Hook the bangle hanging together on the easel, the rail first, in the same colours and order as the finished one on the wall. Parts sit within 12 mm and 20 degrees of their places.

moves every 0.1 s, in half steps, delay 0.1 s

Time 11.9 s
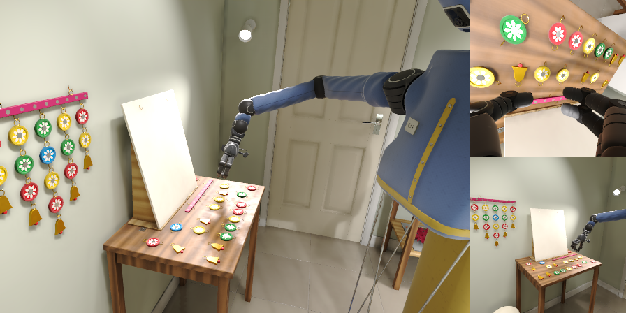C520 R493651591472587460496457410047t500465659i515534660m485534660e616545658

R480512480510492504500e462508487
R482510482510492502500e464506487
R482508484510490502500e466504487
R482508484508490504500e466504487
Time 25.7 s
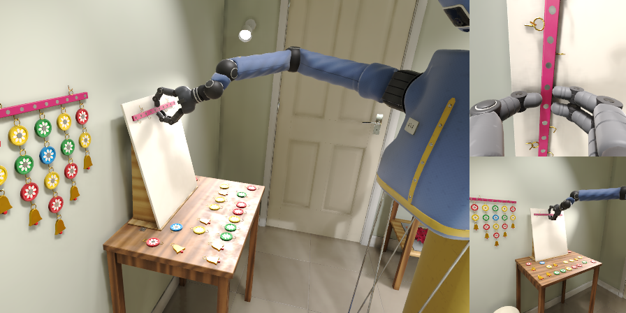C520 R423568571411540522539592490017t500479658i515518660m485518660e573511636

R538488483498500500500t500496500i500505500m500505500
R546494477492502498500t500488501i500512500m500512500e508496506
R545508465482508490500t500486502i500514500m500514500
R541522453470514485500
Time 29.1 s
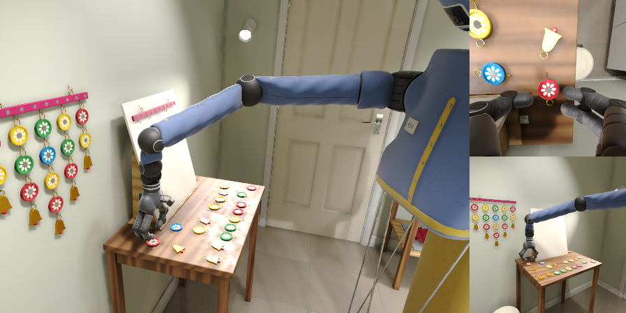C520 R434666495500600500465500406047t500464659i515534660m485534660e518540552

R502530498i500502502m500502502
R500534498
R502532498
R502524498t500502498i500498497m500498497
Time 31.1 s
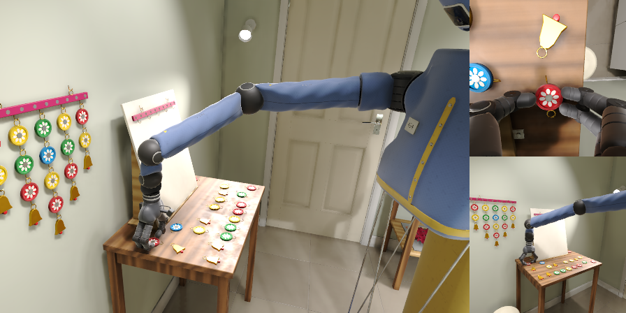C520 R433676495500600500464500407039t500469658i515531660m485531660e518547549

R506440504500502502500e498464516
R510414510502502506500
R514388518504502512500
R518374522504500518500t500511496i500490497m500491497
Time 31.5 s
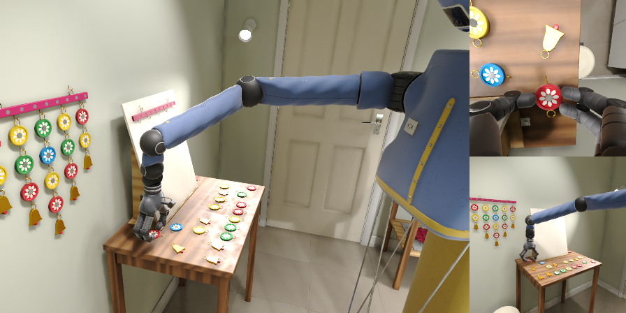C520 R434665496497600501463500407039t500469658i515531660m485531660e518538555

R521368530506502524500e526420584
R521366536507502528500i500491497e530422581
R521368536507502528500e533426575
R517370540507502530500e535430569
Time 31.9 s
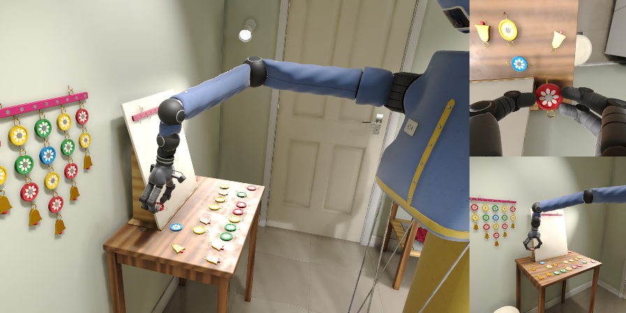C520 R437638503480598505462497407039t500470659i515531660m485531660e524521574

R517376542509502532500e539438567
R513372546509502534500e541442563
R509372548509504536500e543444559
R505378552509504536500t500510495i500492497m500492497e545452559
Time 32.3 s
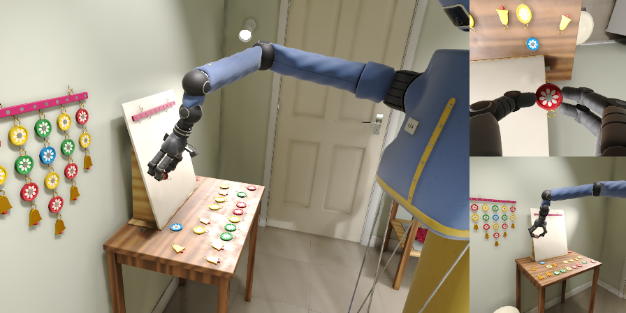C520 R439610512457590510462493408039t500470659i515531660m485531660e533506590

R493380556509502540500e547460559
R481388556509502540500e545470555
R467412553509502538500e535486543
R455440545507502532500
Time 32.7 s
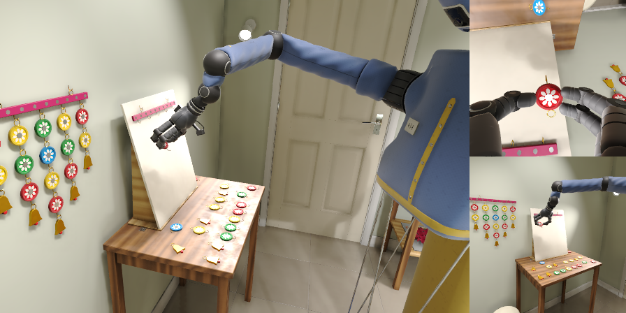C520 R437585524434573516464487408039t500470659i515531660m485531660e544496602

R451470533504502522500
R456488521502502512500
R472498509
R486498502
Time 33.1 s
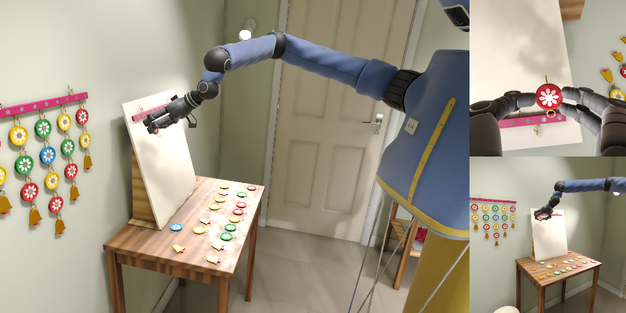C520 R427577532423561519464485408039t500470659i515531660m485531660e547497606

R494498500
hold
hold
hold
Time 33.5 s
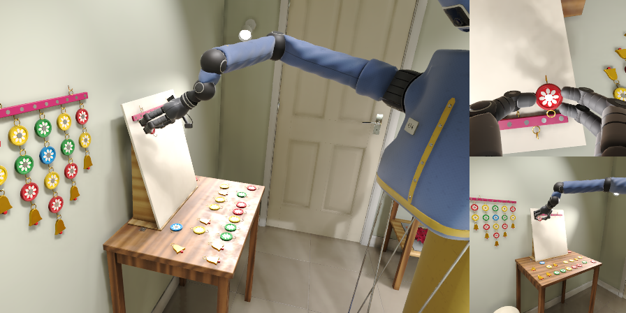C520 R425577533423561520464485408039t500470659i515531660m485531660e546497606

R494500500502500500500
R488502502504502500500
R486502502
R488500500e496504496
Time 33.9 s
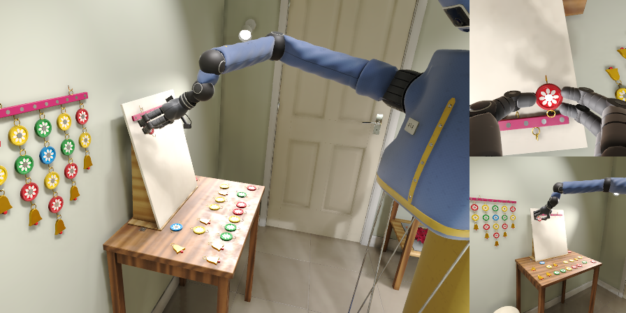C520 R423578534423560521464486408039t500470659i515531660m485531660e545498605

R492500500e498502498
R494500500
R496502500500500504500
R496504500502500510500
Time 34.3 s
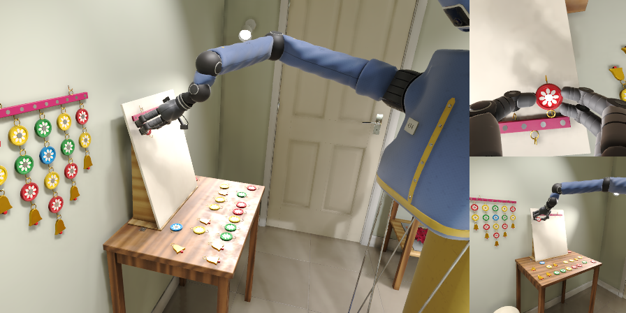C520 R420578535423560521464486408039t500470659i515531660m485531660e545498604

R498506500504500516500
R498506498504500518500
R498508498504500522500
R498506498504500522500
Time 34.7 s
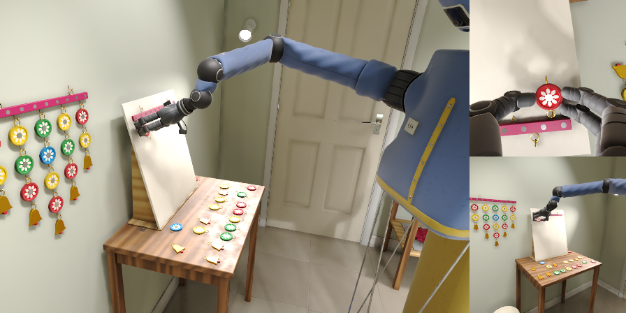C520 R419580535418552523465485408039t500470659i515531660m485531660e545500605

R500508498504500518500
R502506498504500514500
Rt500510494i500492498m500493498
R504498498500498504500
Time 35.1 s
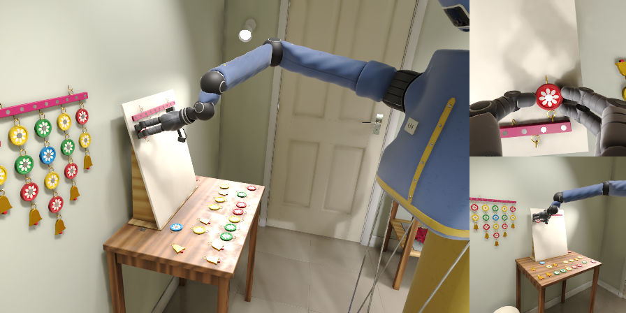C520 R418582535412541525467484407039t500470659i515531660m485531660e545504606

hold
hold
Rt500507497i500493498m500493498
Rt500502499i500498499m500498499
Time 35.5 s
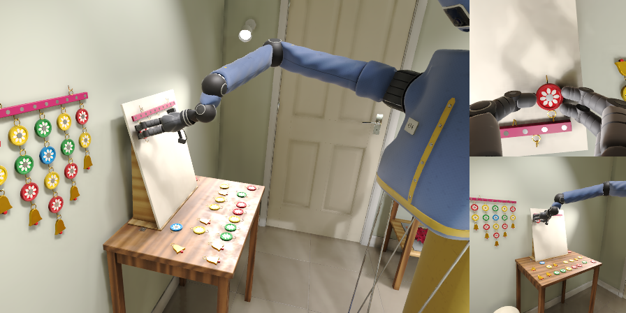C520 R418582535411539524468483407039t500470657i515532661m485532661e545505607

R504498496t500499500i500501500m500501500
R506496496t500498500i500502500m500502500e498494496
R516492494t500496500i500504500m500504500e498496498
R530488493t500496501i500503500m500502500e504498506
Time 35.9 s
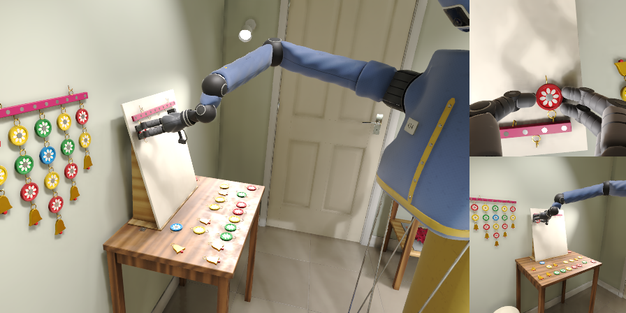C520 R419582535411539524468483407041t500469657i515533661m485533661e545504607

R548490493t500496501i500501499m500501499
R566492499496502498500
R584500514488506494500e523514534
R599510532478512488500e539514549
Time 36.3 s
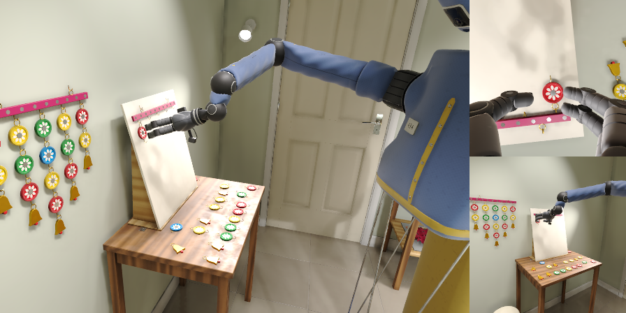C520 R430581535412540523467481408047t500465658i515534660m485534660e548504610

R607526550468516485500e555516565
R607536566464520483500e569522577
R601546576464522483500e580532582
R596550580462524481500e590534584
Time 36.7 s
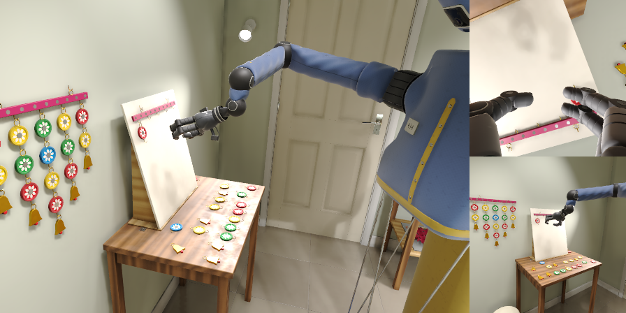C520 R452587547419554522454464418047t500465658i515534660m485534660e559507623

R590556584462526479500e596538582
R586560586462528479500e601536578
R580564589462532477500
R576566591462534477500
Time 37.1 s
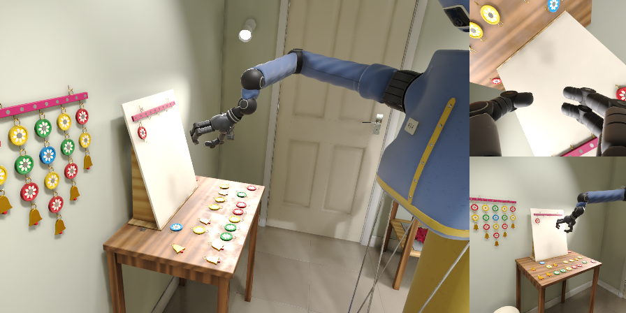C520 R471601565431570519435452441047t500465658i515534660m485534660e578514640

R570568591464536475500
R564572591466538475500
R558574589465542473500e569522533
R554578589467544473500
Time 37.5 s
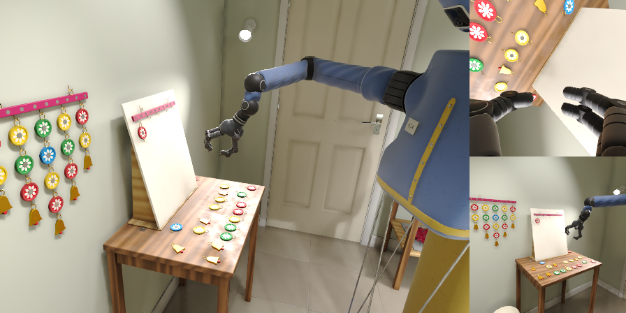C520 R486617585449585514415453476047t500465658i515534660m485534660e597521651

R546580587469546471500
R540582583473548468500
R529580577477550468500
R521584572479550468500
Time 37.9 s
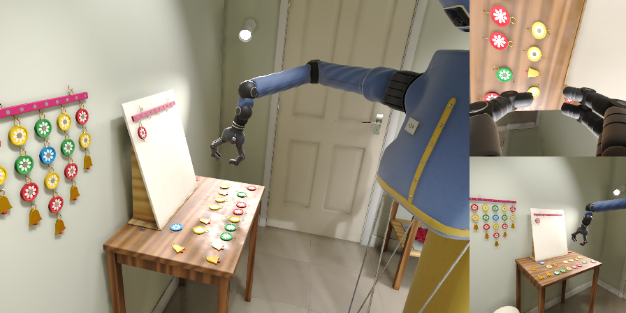C520 R496636603473596507405472517047t500465658i515534660m485534660e605526655

R513580562483548470500e460514483
R505576552489544472500e444510479
R499564536494532480500e448512475
R496554524496522486500
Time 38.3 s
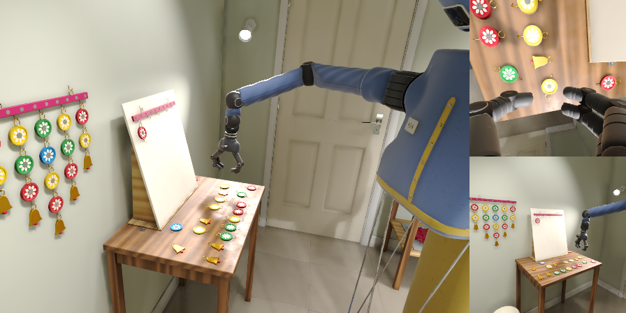C520 R498654616496600501414496550047t500465658i515534660m485534660e598528652

R496544514500512494500
R496542508
R496528504
R498516500
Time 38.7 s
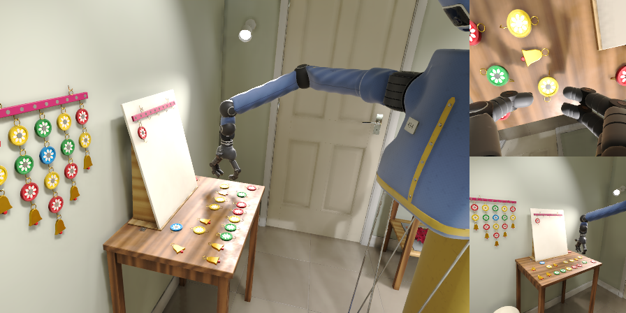C520 R497664620500600500418500557047t500465658i515534660m485534660e591532648

R500506498
R502502498500500500500
hold
hold
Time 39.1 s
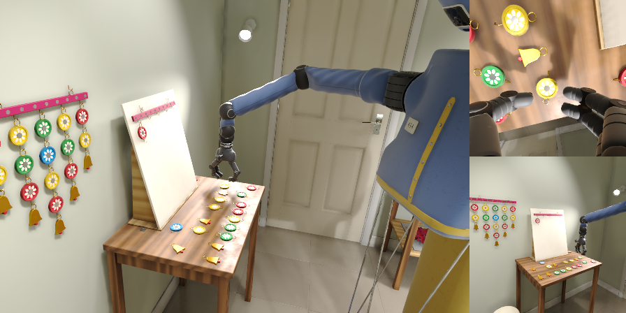C520 R497666620500600500418500557047t500465658i515534660m485534660e590533648

hold
R504506496t500498503i500502503m500502503
R506516494500502500500
R506528494t500498502i500501502
R504534494500502500500
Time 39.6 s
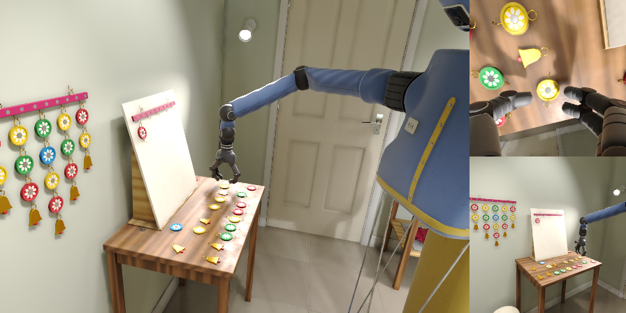C520 R497669619500600500418500557051t500463661i515536663m485536663e590533648

R502532496e484510490
R502522498t500502497i500498497m500497497
R502512498t500503498i500499500m500498500
R504508498t500502498i500499498m500498498
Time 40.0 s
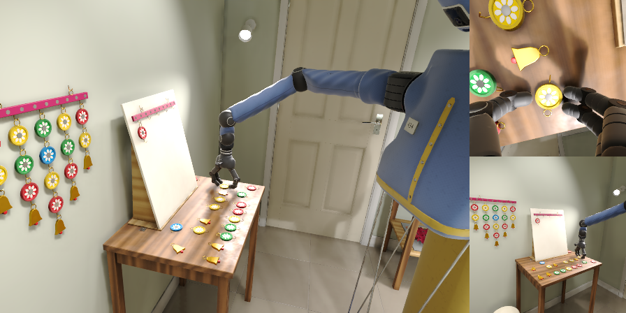C520 R497676619501600500418501558049t500464660i515535662m485535662e587535646

Rt500502500i500499500m500499500
Rt500504499i500497499m500497499
Rt500507498i500495499m500495499
R502498498t500512495i500489495m500489495
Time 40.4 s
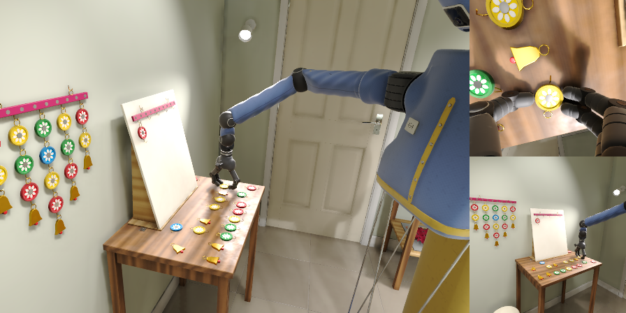C520 R498676619500600500418500558044t500467658i515533661m485533661e587536646

Rt500511496i500490496m500490496
Rt500509497m500491497
Rt500510497
Ri500490497m500491497
